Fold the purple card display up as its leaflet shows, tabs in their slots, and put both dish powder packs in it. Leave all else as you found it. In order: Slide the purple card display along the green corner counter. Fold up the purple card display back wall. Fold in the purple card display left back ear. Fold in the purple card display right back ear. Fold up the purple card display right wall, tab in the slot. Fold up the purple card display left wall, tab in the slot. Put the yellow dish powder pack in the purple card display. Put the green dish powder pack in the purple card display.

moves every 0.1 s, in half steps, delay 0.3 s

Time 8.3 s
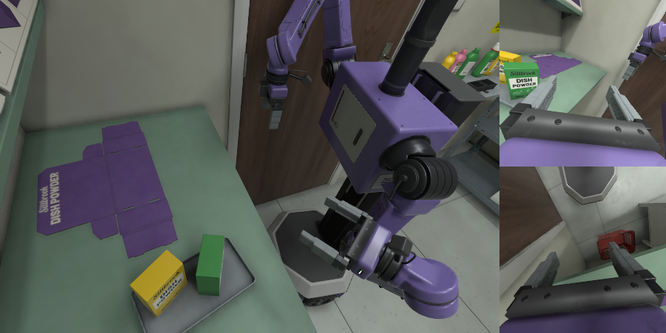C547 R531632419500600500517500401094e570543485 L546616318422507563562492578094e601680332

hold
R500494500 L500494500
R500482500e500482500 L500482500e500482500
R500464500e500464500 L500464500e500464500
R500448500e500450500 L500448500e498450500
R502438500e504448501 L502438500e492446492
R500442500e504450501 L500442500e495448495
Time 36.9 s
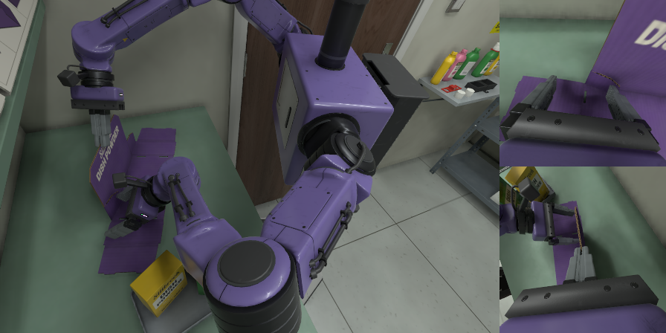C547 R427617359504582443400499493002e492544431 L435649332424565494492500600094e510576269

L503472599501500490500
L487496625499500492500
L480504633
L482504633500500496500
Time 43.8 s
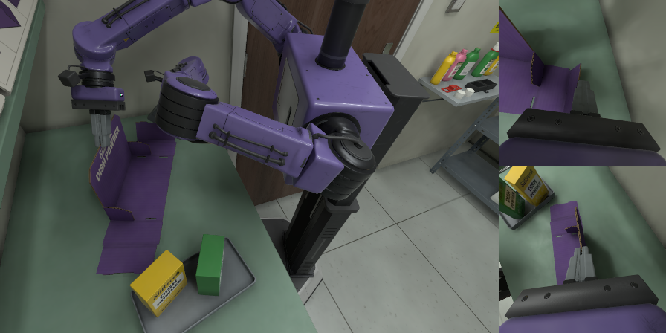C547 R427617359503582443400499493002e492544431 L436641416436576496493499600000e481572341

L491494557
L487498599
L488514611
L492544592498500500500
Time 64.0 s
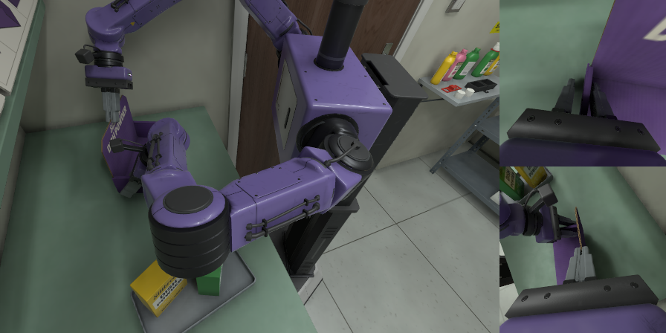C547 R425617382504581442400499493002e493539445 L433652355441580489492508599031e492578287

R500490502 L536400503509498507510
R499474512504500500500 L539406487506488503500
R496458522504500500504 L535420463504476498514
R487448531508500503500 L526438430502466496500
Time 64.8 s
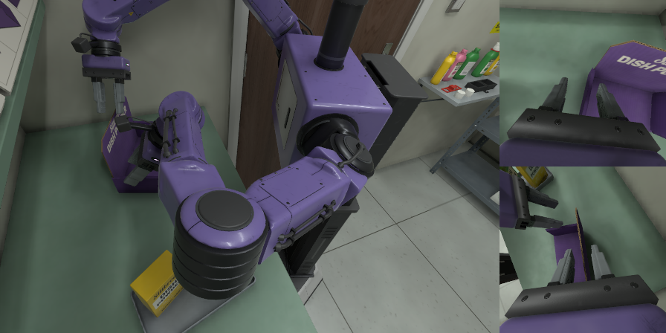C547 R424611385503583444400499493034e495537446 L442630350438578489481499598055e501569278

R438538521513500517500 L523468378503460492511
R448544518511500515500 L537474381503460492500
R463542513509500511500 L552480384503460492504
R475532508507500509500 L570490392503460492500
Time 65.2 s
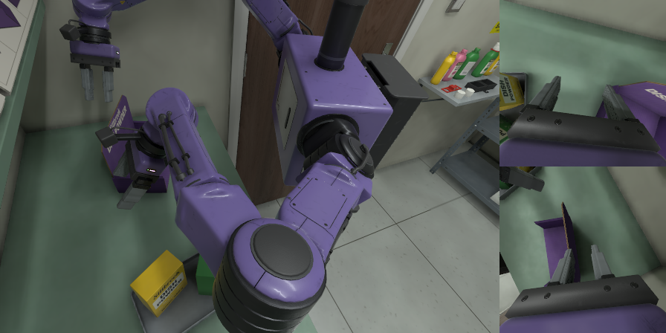C547 R415608390496587452401492492034e494539444 L445622329446581477458498591079e514568269

R486524505 L581498399503462492500
R492512503502500504500 L592510412503464492500
L595520426501466492500
L579526445501470492500
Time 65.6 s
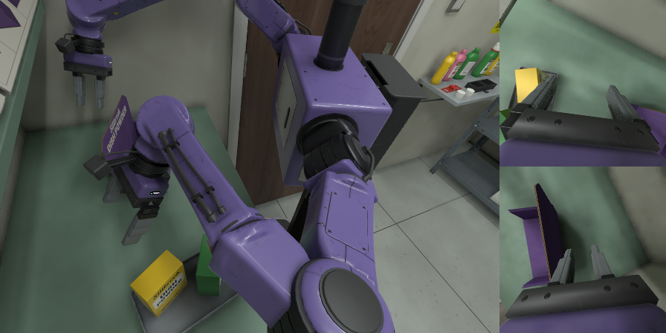C547 R407615393490590457401485491034e490544441 L453618309456584467438498578094e529572260

L557528463501474494500
L530520479
L513512491
hold
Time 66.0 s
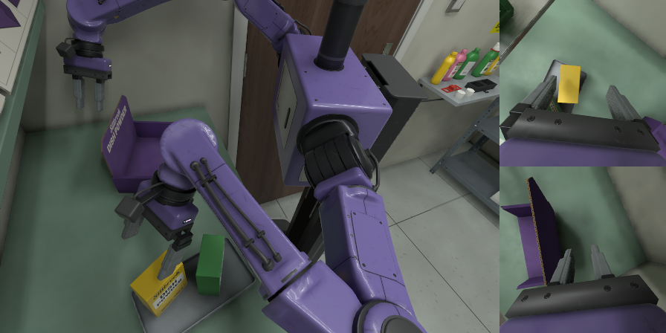C547 R406616393489590457402483491034e490545441 L469620295466586461423499564094e544584255

hold
R500500500
hold
hold
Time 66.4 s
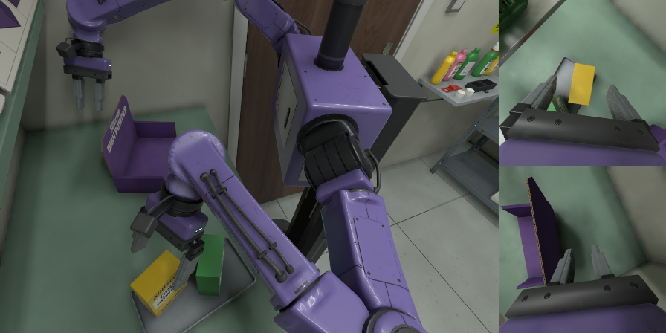C547 R406617393489590457402483491034e490544441 L473623292470586459419500559094e547587255

hold
hold
R502498500 L502498500
hold
R502498500 L502498500500498500500
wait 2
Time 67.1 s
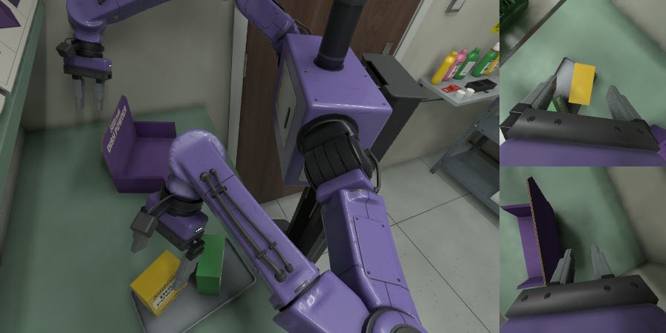C547 R406616393489590457402483491034e490544441 L473623292470586459419500559094e547587255

hold
L497522494
L491544487
L488566481
L488568479500498500500
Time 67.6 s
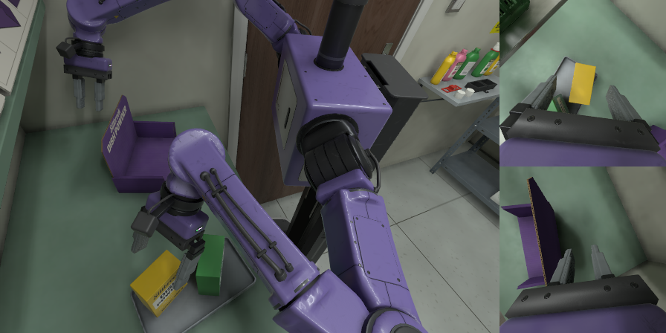C547 R406616393489590457402483491034e490544441 L473623292471586459419500558094e547587255

L489560483
L493544487
L497524494
hold
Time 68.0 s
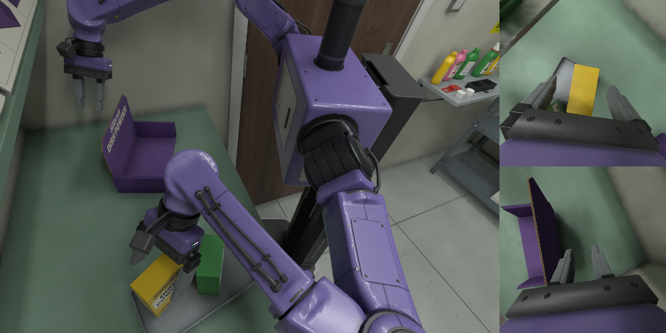C547 R406616393489590457402483491034e490544441 L471632289471586459418500558094e548590255

hold
L500500500500500500460
L500500500500500500460
L500500500500500500460
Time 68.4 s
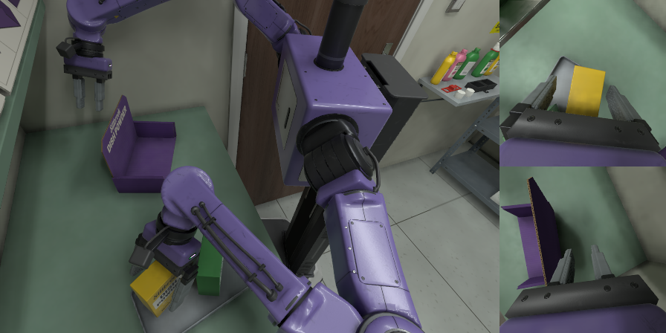C547 R406616393489590457402483491034e490544441 L470638288471586459418500557094e549591255

L500500500500500500460
L502500500500500500460
L502500500500500500490
L502496500500500500490
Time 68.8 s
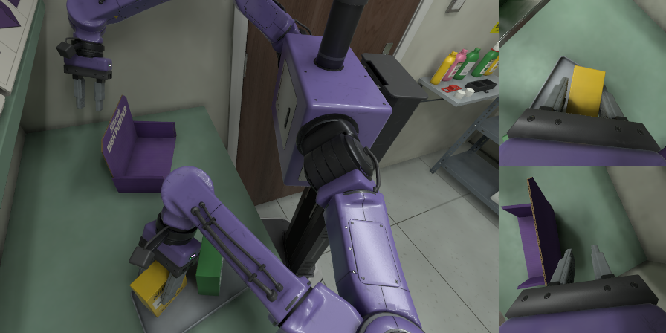C547 R406616393489590457402483491034e490544441 L470638288471586459418500557052e549591255

L502478500500500500490
L500456500
L500432502
L500424504
L500434504
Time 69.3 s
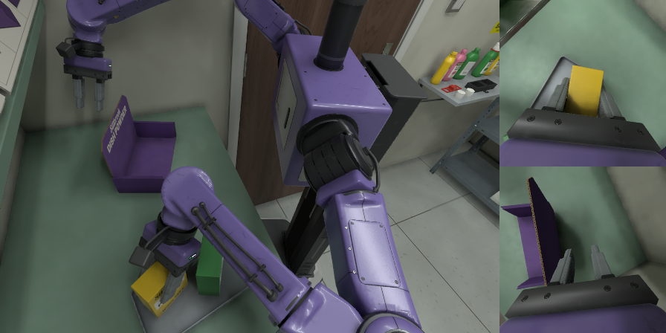C547 R406616393489590458402483491034e490544441 L470638288472586459418500557049e549591255

L500454502
L500476500
hold
hold
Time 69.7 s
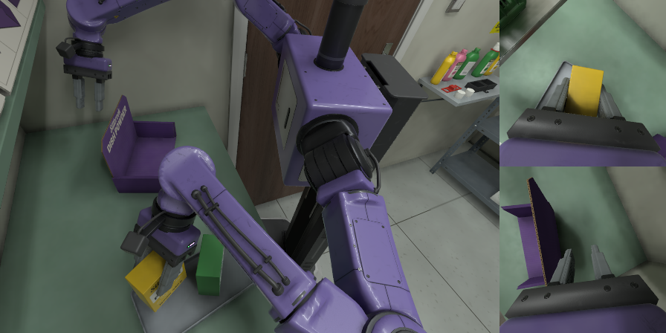C547 R406616393489590457402483491034e490544441 L470626288471587459418500557049e548589255

hold
L493490509500514500500
L484484519500528500500
L475478530500540500500
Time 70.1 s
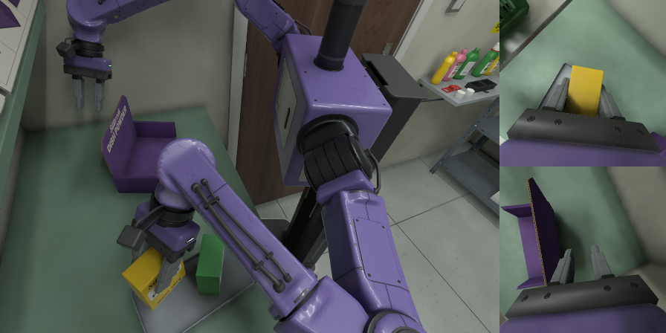C547 R406616393489590458402483491034e490544441 L470623288471586459418500557049e548588255

L470476540500544500500
L466476549500544500500
L463476557500544500500
L462478563500544500500
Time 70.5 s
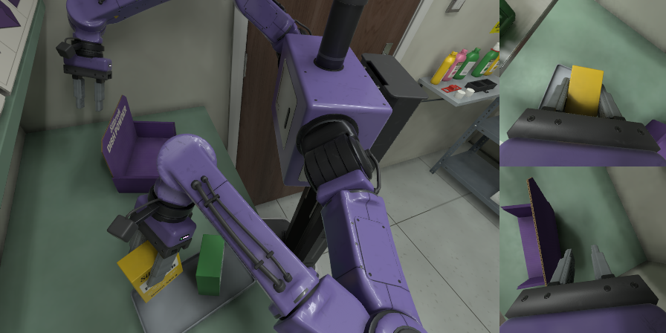C547 R406616393489590458402483491034e490544441 L467621291465587464429500570049e548588255

L464478567500546500500
L466480571500546502500
L467480575500546502500
L469482578502546500500
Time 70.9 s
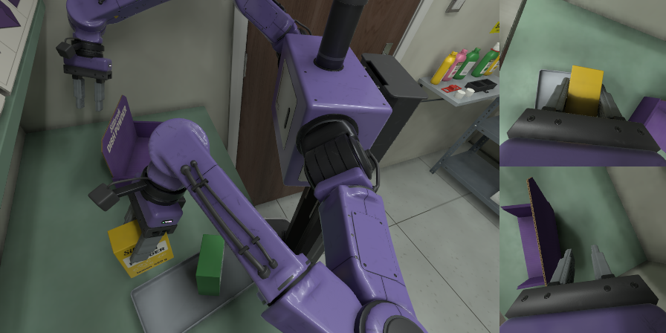C547 R406616393489590458402483491034e490544441 L460617301457587475450501587049e543582255

L471482578502546500500e461474515
L473484580500546500500
L477486582500544500500
L479486582500544500500
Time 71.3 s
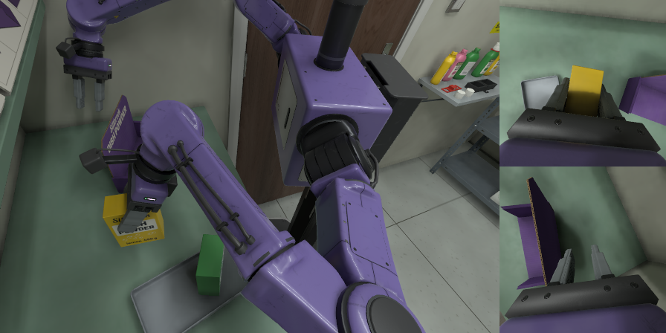C547 R406616393489590458402483491034e490544441 L454614314452587488477501597049e537576257

L481486585502544502500
L482488585502546502500
L484490585502546500500
L486492585500546500500
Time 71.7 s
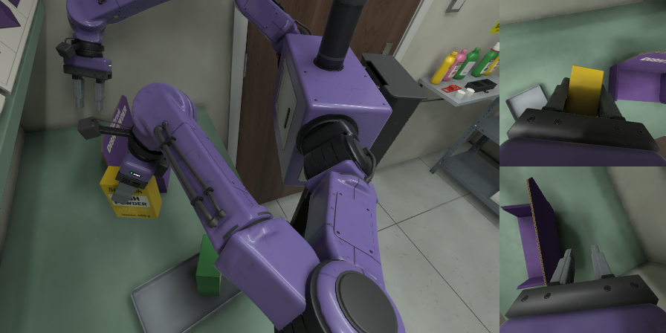C547 R406616393489590458402483491034e490544441 L450612328451587501504501600049e529571261

L488492587500544500500
L490494587500544500500
L490492587500544500500
L492494586500546500500
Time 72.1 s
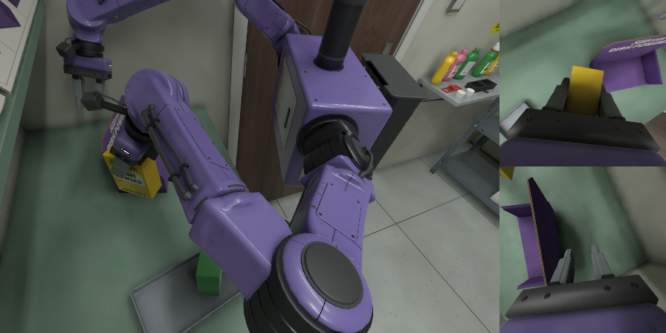C547 R406616393489590458402483491034e490544441 L447611344453587515532500595049e521566265

L494494586502546502500
L496498586502546500500
L497498584502544500500
L497498584500544500500
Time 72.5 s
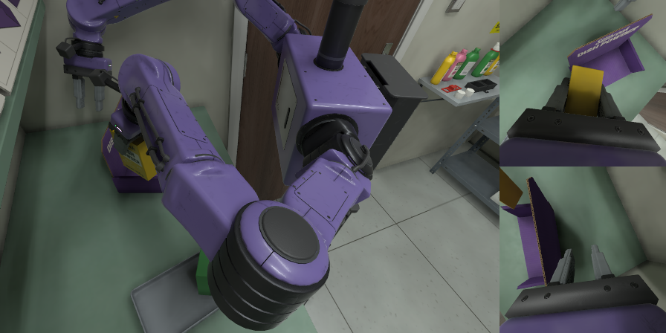C547 R406616393489590458402483491034e490544441 L445611359459587527556501583049e512563272

L497498582500544502500
L499498580500546502500
L499500578502546500500
L499500576502544500500
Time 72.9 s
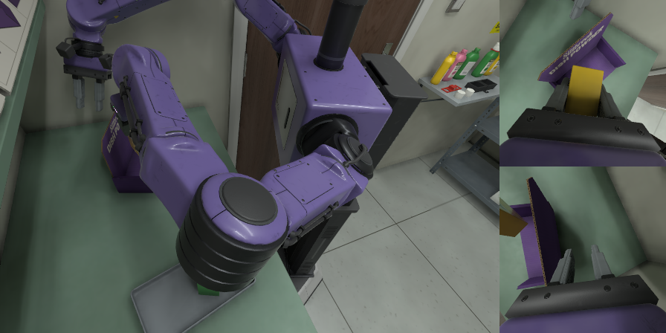C547 R406616393489590458402483491034e490544441 L444611374468587538577500564049e504562279

L500500572502544500500
L500500568500544500500
L499500562500544500500
L499500552500542500500
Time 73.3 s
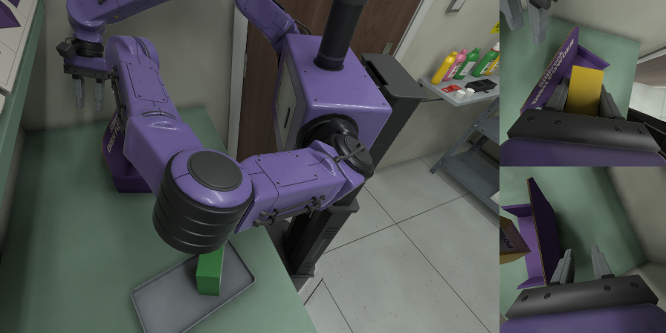C547 R406616393489590458402483491034e490544441 L443611388480587545591500541049e495563288

L500500540502536500500
L502498522502524500500
hold
L502496500
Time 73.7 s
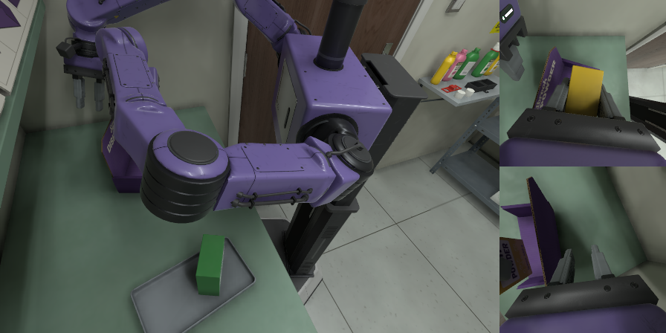C547 R406616393489590457402483491034e490544441 L443612399493587549599500514049e489565298

hold
hold
hold
L502524502
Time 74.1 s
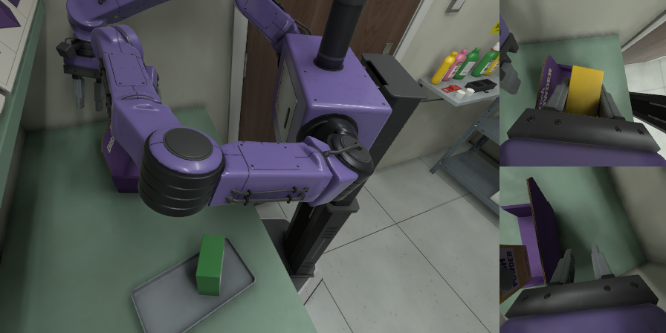C547 R406616393489590457402483491034e490544441 L443612401497587550600500507049e487567301

L502552504
L502586504
L500602504
L502598502
L502582502
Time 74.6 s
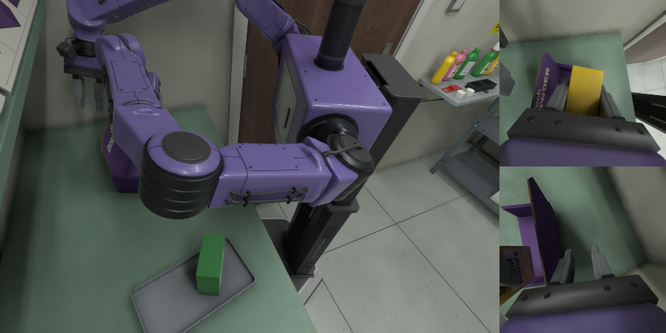C547 R406616393489590457402483491034e490544441 L443618402497587550600500507049e486568301

L502558500
L502538498
L502518498
hold
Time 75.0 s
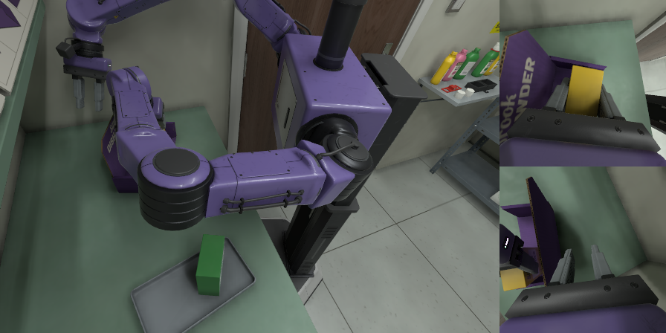C547 R406616393489590457402483491034e490544441 L443635402497587550600500507049e484576301

hold
L500504500498500500521
hold
hold
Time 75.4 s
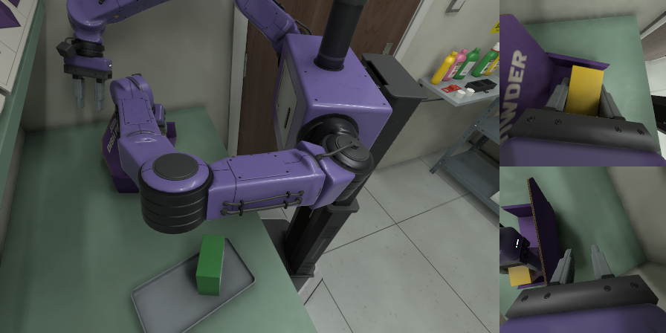C547 R407616393489590457402483491034e490544441 L443638402496587550600500507049e484578301

hold
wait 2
L501472492
L501442484
L502408472
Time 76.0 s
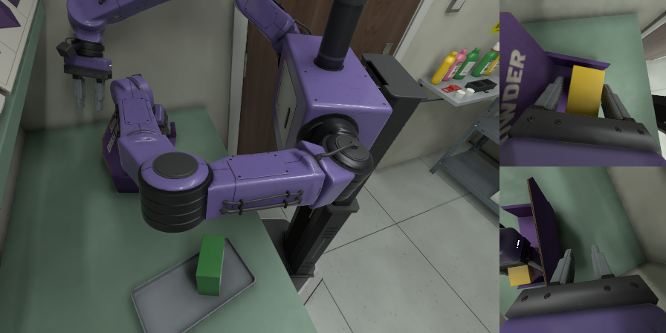C547 R406616393489590457402483491034e490544441 L443639402497587549600500507070e484578302

L509398463502500500504
L522414438502502500500
L536442413504504498503
L546470394504506498500
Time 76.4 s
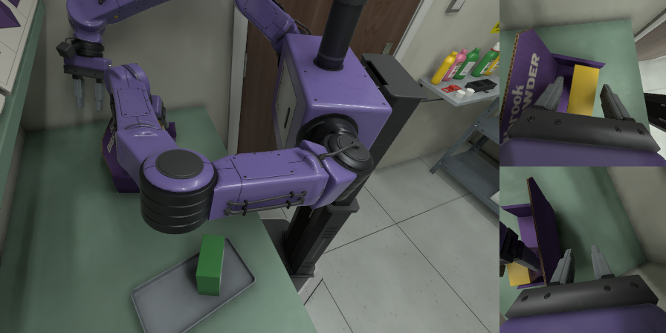C547 R406616393489590457402483491034e490544441 L443628399496587549600500507070e486575299

L552484384504506498503
L554492384
L556494384502504498503
L556498387502504498500
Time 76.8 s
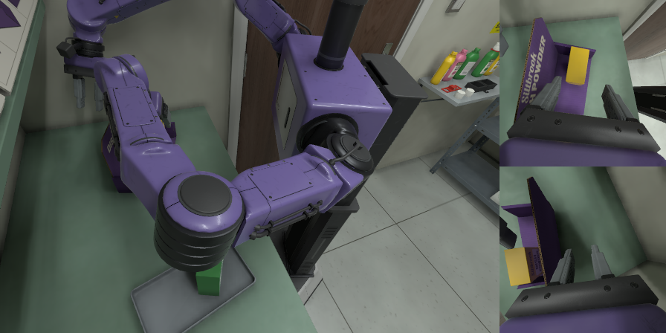C547 R406616393489590457402483491034e490544441 L449618384497586552600500505080e494571286

L556498387504506498500
L556500386
L556502384502504498505
L554502384502504498500
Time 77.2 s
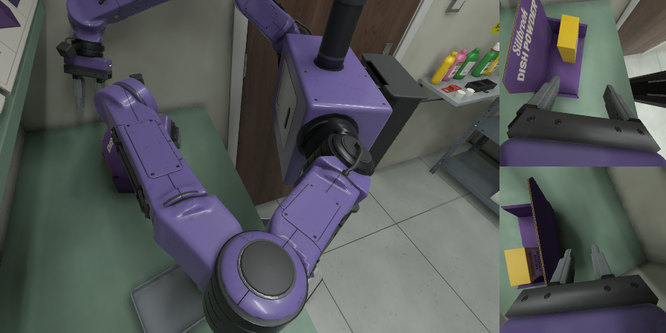C547 R406616393489590457402483491034e490544441 L459617363498584554600501503083e510574269

L554502386502506498500
L556504386502506498500
L556504386502504498505
L556506386502504498500
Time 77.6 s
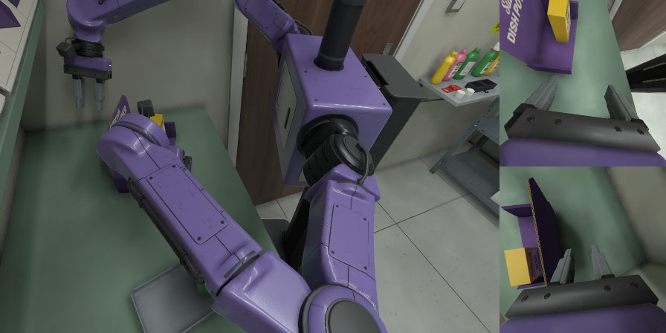C547 R406616393489590457402483491034e490544441 L469617342499583556600501501088e530580258

L554506386502504498500
L554508386502506498500
L554510386502506498500
L556512386502506498500e575524515
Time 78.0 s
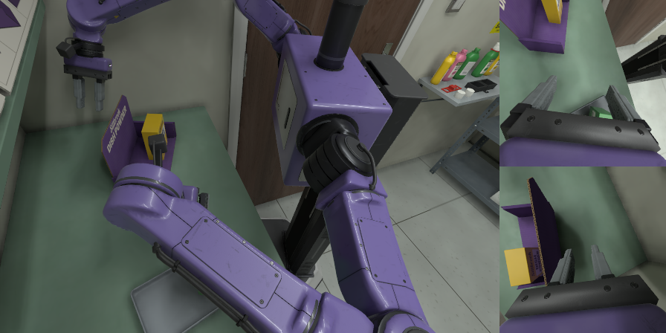C547 R406616393489590457402483491034e490544441 L479617322500582558600501498093e550589255

L556516392504506498500e569512516
L550520414
L537524441502504498500
L523518470500504498500
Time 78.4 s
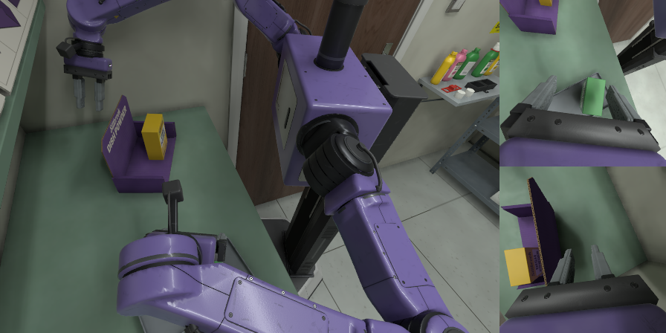C547 R406616393489590457402483491034e490544441 L488619302502580560600501495093e566595257

hold
hold
hold
hold
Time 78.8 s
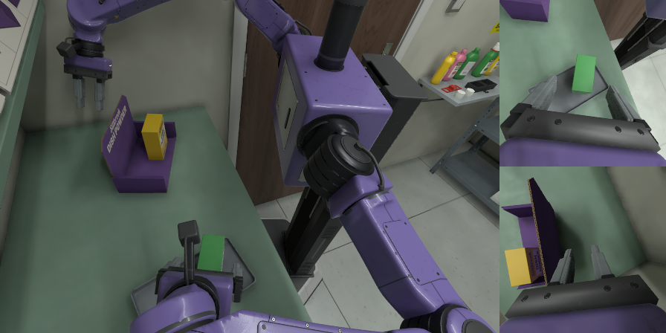C547 R407616393489590457402483491034e490544441 L495622292504579561600501493093e574596259

L501516514
L502530528
L504544543
L504548547
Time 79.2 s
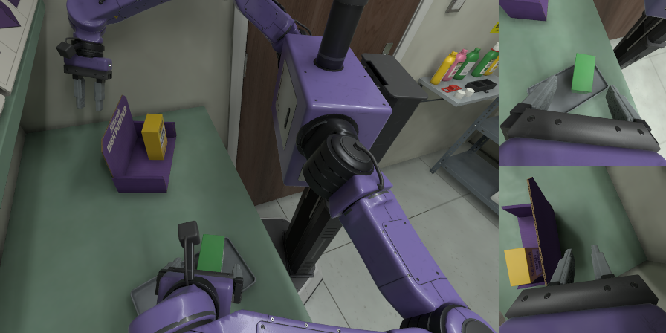C547 R406616393489590457402483491034e490544441 L495622292504579561600500493093e574596259

L506550549
L504548547
L505540539
L502528526
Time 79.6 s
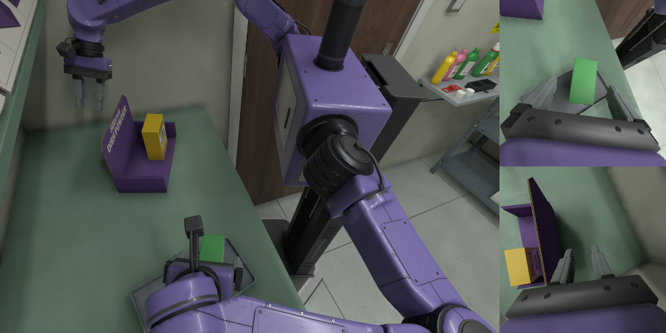C547 R406616393489590457402483491034e490544441 L495630299505579561600500492093e575598259

L501514514
hold
hold
L502500500500500500460
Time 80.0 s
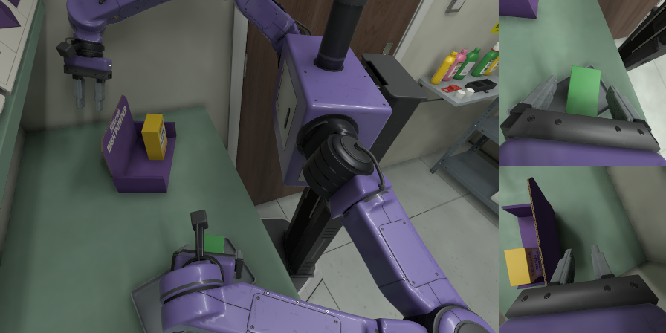C547 R406616393489590457402483491034e490544441 L496637305505579561600500492093e576599260

L502500500500500500460
L500500500500500500460
L500500502500500500460
L500500500500500500460
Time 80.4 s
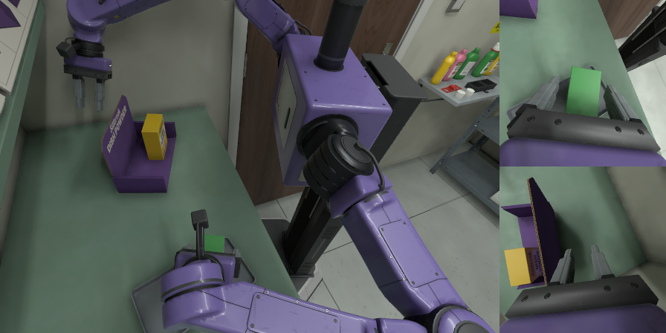C547 R406616393489590457402483491034e490544441 L496637306505579561600500492069e576599260

L500500500502500500490
L500496500502500500490
L500478500500500500490
L500456502
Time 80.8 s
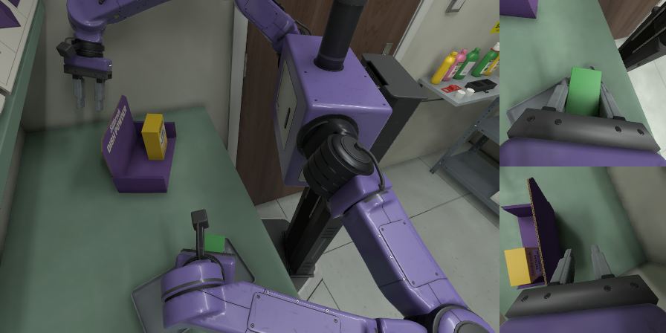C547 R406616393489590457402483491034e490544441 L496637306505579561600500493049e576599260

L500434502
L500426502
L502436500
L500456500
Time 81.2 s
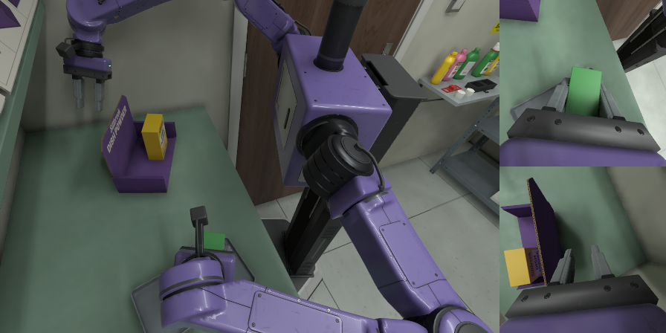C547 R406616393489590458402483491034e490544441 L496633306505579561600500493049e576599260

L500476500
hold
hold
hold
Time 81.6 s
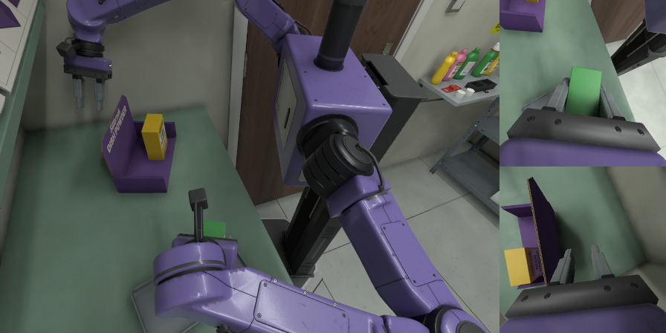C547 R406616393489590457402483491034e490544441 L496623306505579561600500493049e574599259

L488488517
L473478538500496500500
L452468564
L439466581500494500500
L430466592500494500500
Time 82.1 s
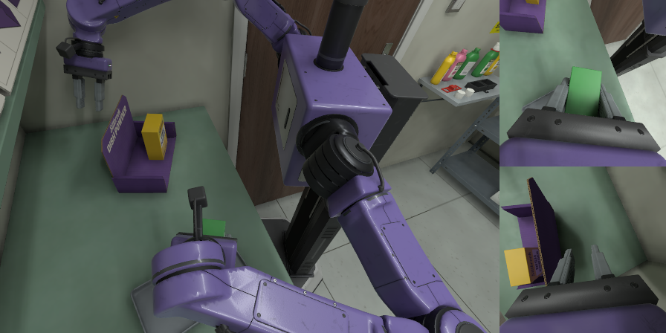C547 R406616393489590458402483491034e490544441 L495622306505579561600500493049e573598259

L427470598500492500500
L427472598
L427474598502494502500
L427476598502494502500
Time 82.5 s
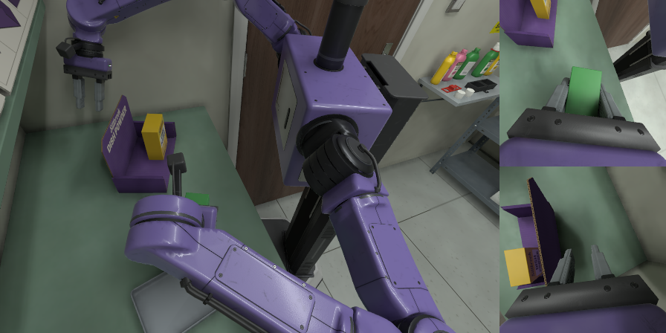C547 R406616393489590458402483491034e490544441 L485617319503579561600499495049e559593255

L427478600502492502500
L427482600e390454537
L427484602500494502500
L427488602500494502500
